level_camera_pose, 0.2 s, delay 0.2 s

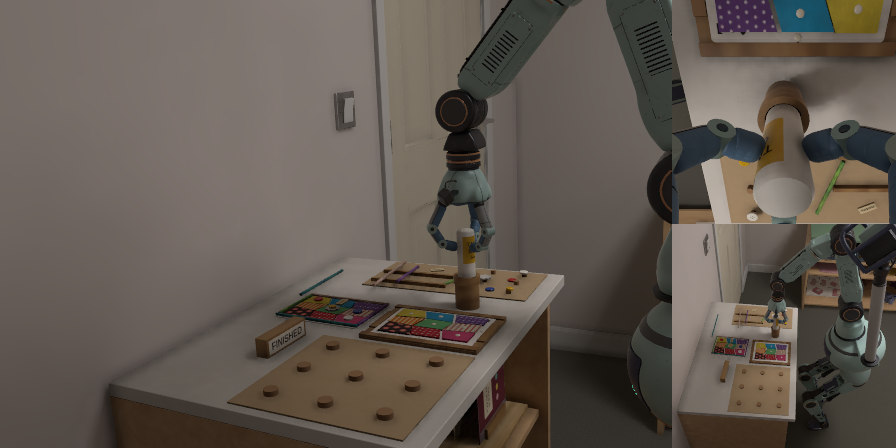R 211 345 1256, 0 100 0, -50 0 86, 27, tips 0 -22 132, 19 11 132, -18 10 132. Base. Camera 1253, -2 22 98, 100 7 0
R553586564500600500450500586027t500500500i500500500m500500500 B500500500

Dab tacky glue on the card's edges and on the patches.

R553588564500600500450500586013t500502499i497498498m504498498
